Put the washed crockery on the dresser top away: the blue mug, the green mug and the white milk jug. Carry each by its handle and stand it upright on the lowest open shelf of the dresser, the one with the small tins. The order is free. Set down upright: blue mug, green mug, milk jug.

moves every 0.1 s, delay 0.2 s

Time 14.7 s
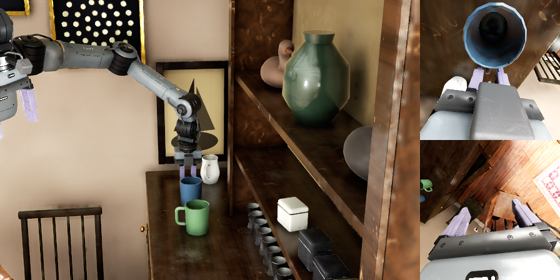C518 R395593551511599504454509412094e316520521 L479703743500600501401500487029e421592754

L500502498481500498500
L500500498482500498500
L501500498482500497500
L500501498482500497500
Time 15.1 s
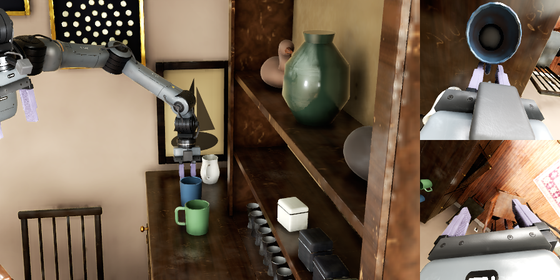C518 R395593551512599504454509412094e316520521 L479704742503596473401500487029e416592759

L500500498484500498500
L500500498488500499500
L500500499491500499500
L500500500495500499500
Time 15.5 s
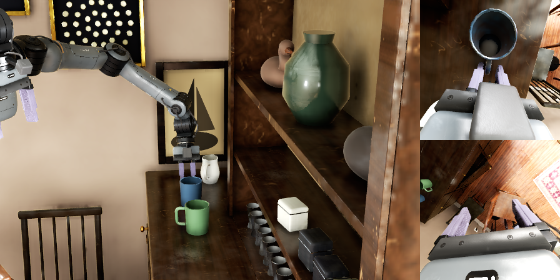C518 R395593551512599504454509412094e316520521 L479704741506588453401500487029e414595760

hold
hold
hold
hold
hold
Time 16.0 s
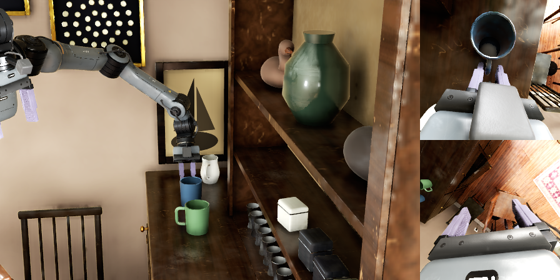C518 R395593551511599504454508412094e316520521 L479704741506587450401500487029e414596760

L500500500500500500471
hold
hold
hold
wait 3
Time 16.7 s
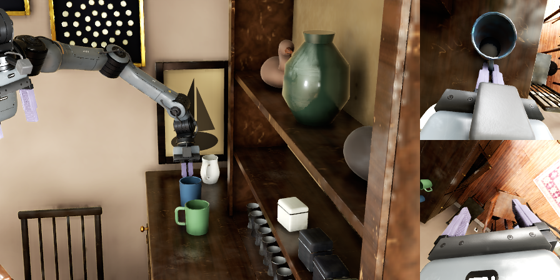C518 R395593551511599504454508412094e316520521 L479704741506587451401500487009e414596760

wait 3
L500493499500499500500
L499484497500498500500
L499473493499496500500
L499465487499494500500
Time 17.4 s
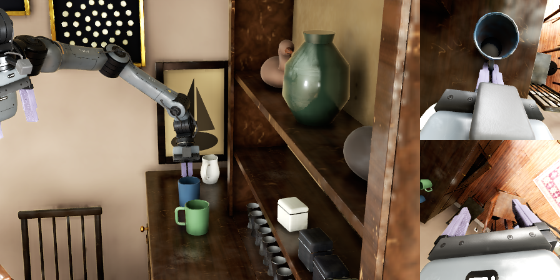C518 R395593551511599504454508412094e316520521 L479701740507587451401500486009e412594762

L498461480499491500500
L498459475499489500500
L498460471498488500500
L499463469498487500500
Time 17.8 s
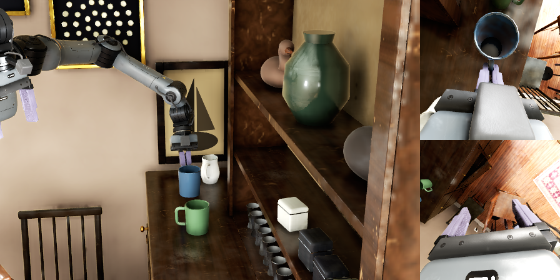C518 R395593551511599504454509412094e316520521 L478687734513587453403500475009e402585770

L501465466499487500500
L502467465499488500500
L504468463499489500500
L504470462499488500500
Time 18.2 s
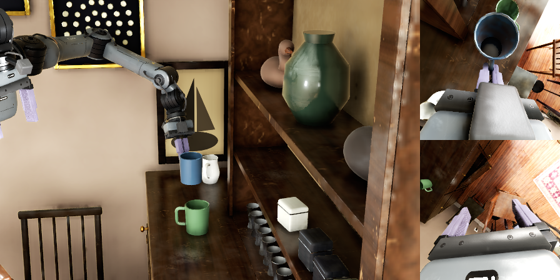C518 R395593551511599504454509412094e316520521 L478669718523587457411500454009e397581773

L505472460499488499500
L506474460499489499500
L508474459499489500500
L508476458499488500500e525499485
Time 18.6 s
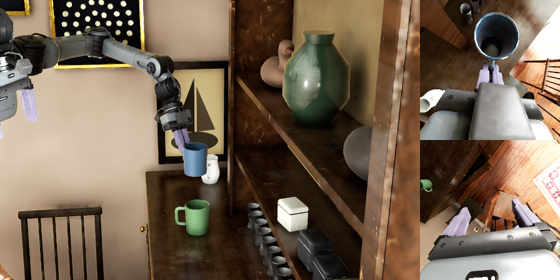C518 R395593551511599504454508412094e316520522 L480657700531587462421501438009e401581771

L509478457499488500500e528497482
L510480457499488500500e531498478
L511483457499488499500e533499471
L512484456499488499500
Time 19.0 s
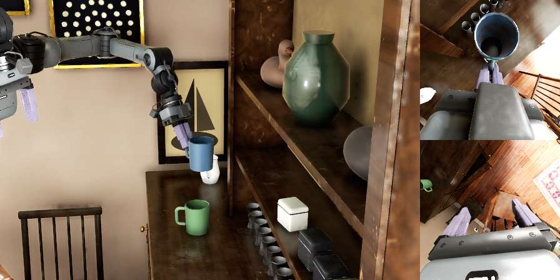C518 R395593551511599504454508412094e316520521 L484647681537587468435500424009e414581762

L514487456499488500500
L516489458499488500500
L518492463500488499500
L520494470500489499500
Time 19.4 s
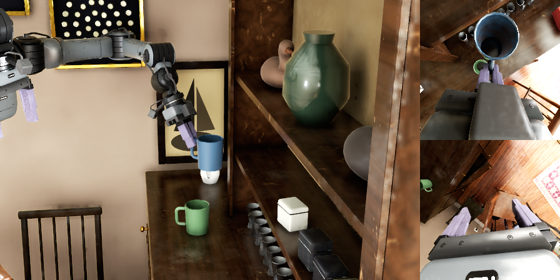C518 R395593551511599503454508412094e316520521 L490642662543587475450500413009e429580745

L518497482499493499500
L515499492499496499500
L508500499
L503499500
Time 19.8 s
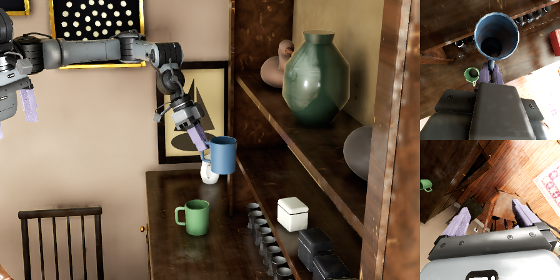C518 R395593551511599503454508412094e316520521 L498641653546587480461500408009e436580733

L500499500500500499500
L500499500
L501499500
L508499501
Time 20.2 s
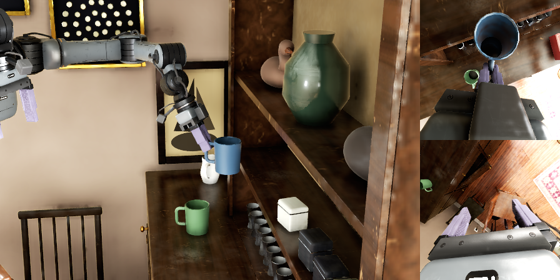C518 R395593551511599504454508412094e316520521 L499641653546587481461500408009e436580733

L516499502
L526499503
L534500505e505496490
L540500505
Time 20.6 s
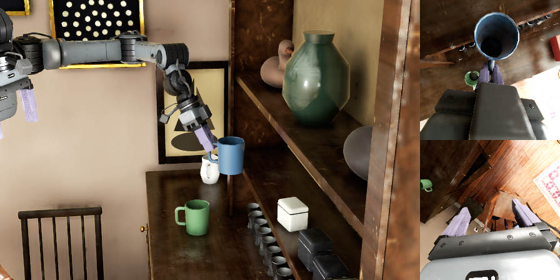C518 R395593551511599504454508412094e316520521 L506641654546587481461500408009e437580731

L542499506
L540500505
L535501504
L525503503
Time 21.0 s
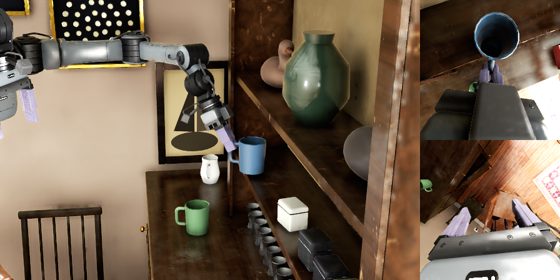C518 R395593551511599504454508412094e316520521 L523642656545587481461500408009e440579722

L515505502
L507507501
L503506500
hold
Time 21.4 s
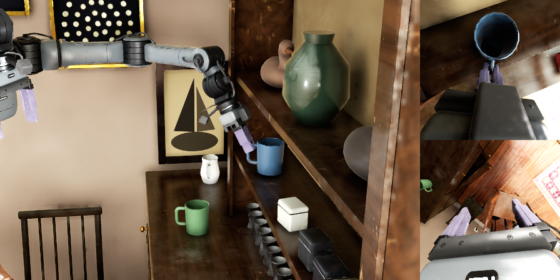C518 R395593551511599504454508412094e316520521 L531644657546587481461500408009e442580717

hold
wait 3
L500500501
hold
hold
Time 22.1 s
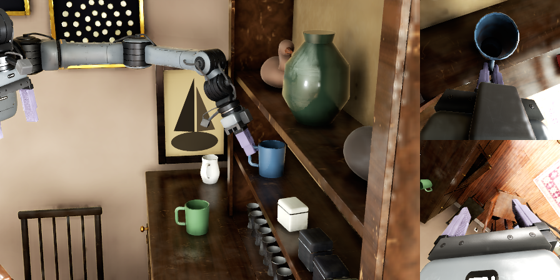C518 R395593551511599504454508412094e316520521 L531645657546587481461500408009e442581717

hold
L500501500500500500538
hold
hold
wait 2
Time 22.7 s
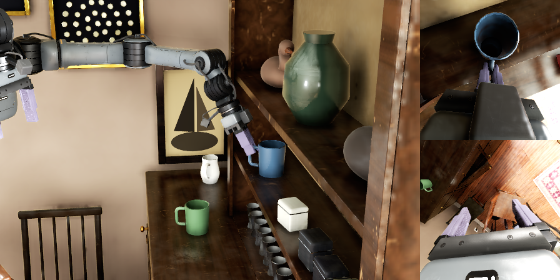C518 R395593551511599504454508412094e316520521 L531645658546587481461500408021e442581717

hold
hold
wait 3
L494500502
L486500504
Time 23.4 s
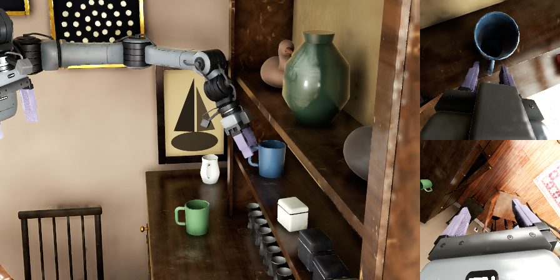C518 R395593551511599504454508412094e316520521 L531645658546586481461500408047e442581717

L474500506
L464500506e490498529
L456500504
L452500501
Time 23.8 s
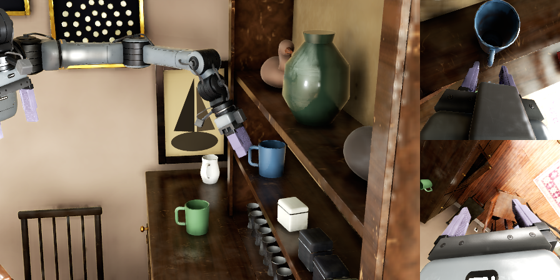C518 R395593551512599504454509412094e316521522 L520645660547586481461500408047e438581727

L454500499
L459501498
L469500498
L480500498
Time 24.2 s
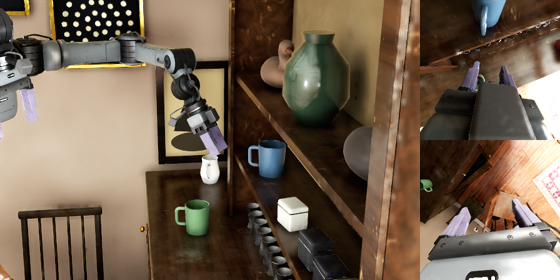C518 R395593551512599504454509412094e315521522 L502645660547586480461500408047e434582738

L491500499
hold
hold
hold
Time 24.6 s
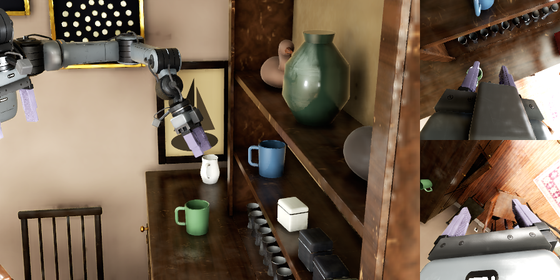C518 R395593551511599504454509412094e315521522 L495645659546586481461500408047e433582740

hold
B501498504
B506493514
B513486528
B520478542
L500500499 B525472554
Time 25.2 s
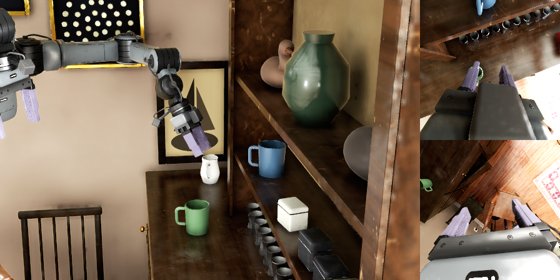C518 R400593550511599504458508410094e322521518 L495645663547586483465500406047e430582740

B529468562
B532465568
B533464571
B533465570
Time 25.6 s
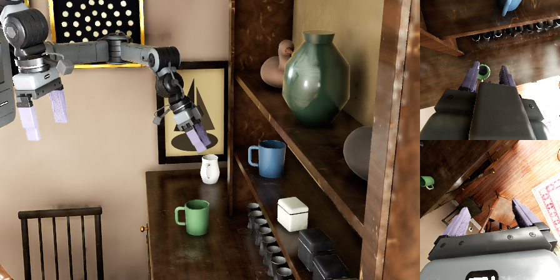C518 R420593548510599506473508404094e353521502 L496645674549586490481500402047e417582740

B531467565
B527471558
B522476548
B516482536
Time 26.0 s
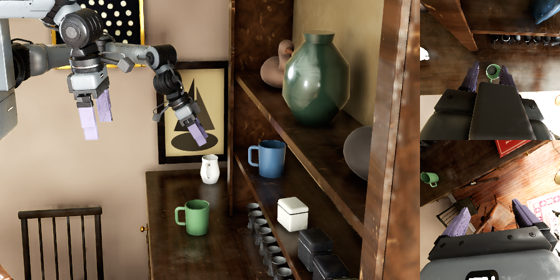C518 R449593551509599508496508400094e389521491 L494645691550586502504500400047e403582738

B510489522
B503496509
hold
hold
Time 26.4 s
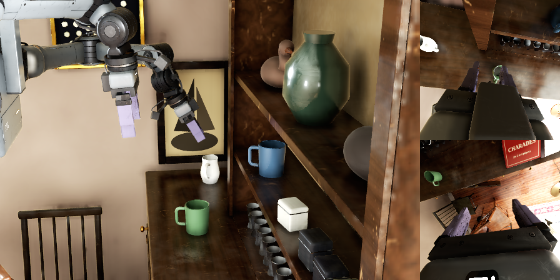C518 R458593554508599509503508400094e403521490 L492645697550586505511500401047e398582737

hold
hold
hold
L500503505500497501500
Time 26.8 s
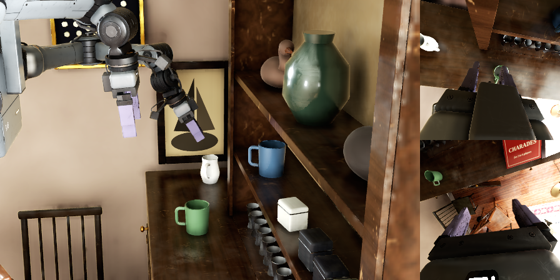C518 R457593554508599509503508400094e402521490 L492645697550586506511500401047e398582737

L500507511500493501500
L500511516499490502500
L499514521499487503500
L500516525500485503500
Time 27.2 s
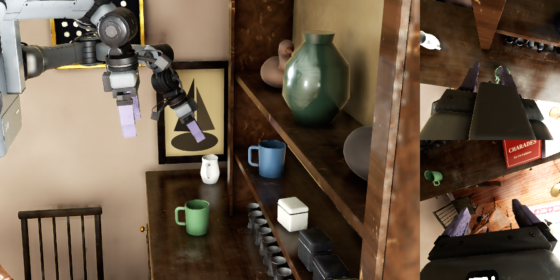C518 R457593554508599509503508400094e402521490 L492647700548587509518500402047e399583736

L500518527501484502500
L500518527501483501500
L499517527501482501500
L499517527501483501500
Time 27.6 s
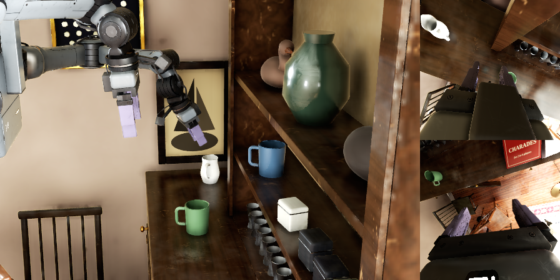C518 R457593554508599509503508400094e403521490 L492655712542589519541501409047e401585735

L500517527501483500500
L500517527502483500500e507504495
L500517527502483499500e508502494
L500516527503483499500e508505494
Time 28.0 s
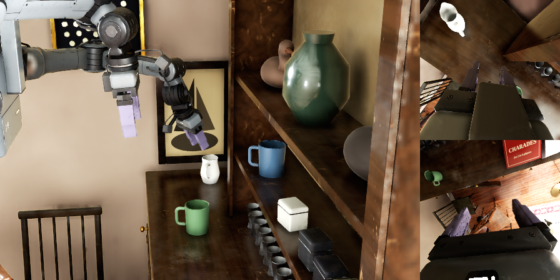C518 R457593554508599509503508400094e403521490 L492663724534589531564502423047e404588733

L499517527503483499500
L500517527503484498500
L500519528504484497500
L500521529504484496500
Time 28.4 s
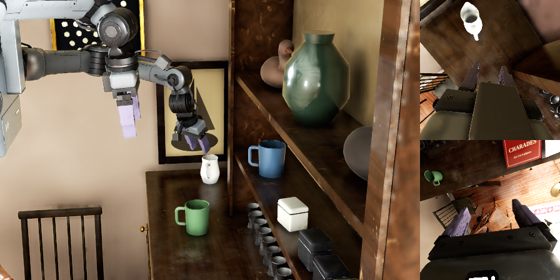C518 R457593554508599509503508400094e403521490 L492671738525587543583504445047e407591730

L501523529504485496500
L502524528504487497500
L504524524503489497500
L503521518502493498500e505519489
